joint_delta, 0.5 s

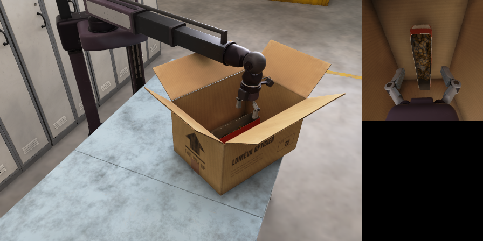R joints -26 205 230 -4 -90 99, 881 383 1014, 2 -6 -100, 96 28 0, 70. Torso joints 709. Camera 1661 -111 1687, -75 24 -61, 33 94 -3

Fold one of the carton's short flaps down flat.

T555
